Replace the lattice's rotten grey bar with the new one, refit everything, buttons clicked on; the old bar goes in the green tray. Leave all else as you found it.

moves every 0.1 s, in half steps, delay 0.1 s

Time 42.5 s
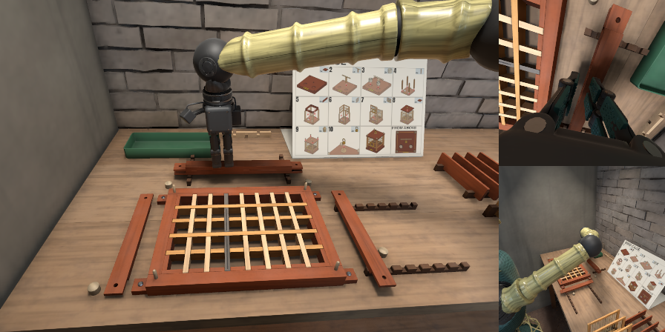C535 R487595391510599501492500600022e594508356

R534500399501500468500e473454473
R534500407501500468500e467458475
R528502419501502472500e465468478
R518514445499502482500
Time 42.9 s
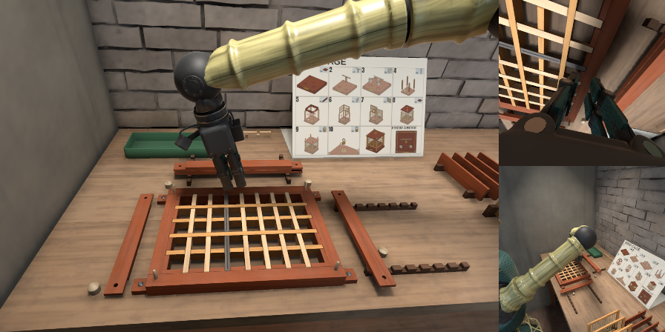C535 R495595370532595504492499600022e588499350

R509526468498500492500
R505520486
hold
hold
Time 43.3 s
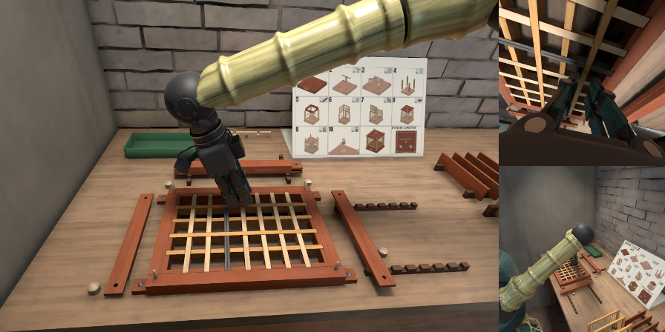C535 R497599364537593503492500600022e586499350

hold
hold
R500504500500500498500
R500510500
R500518500
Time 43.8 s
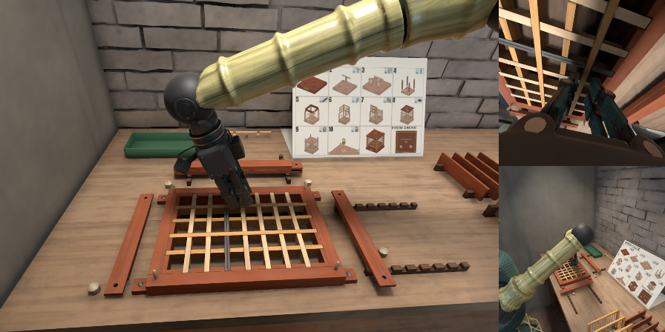C535 R497599364538593503492500600022e586500350

R500520498
R500514498
hold
hold
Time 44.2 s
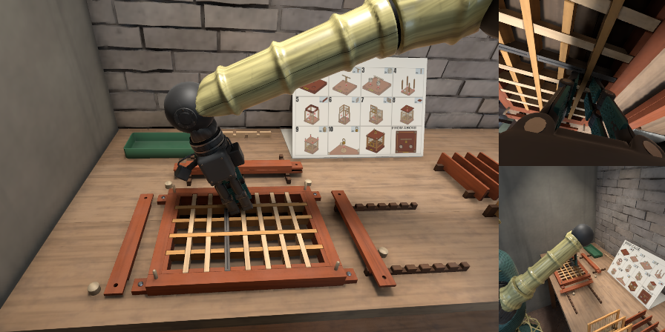C535 R497603364538592503492500600022e585501351

R500498500500500500478
hold
R498500500
hold
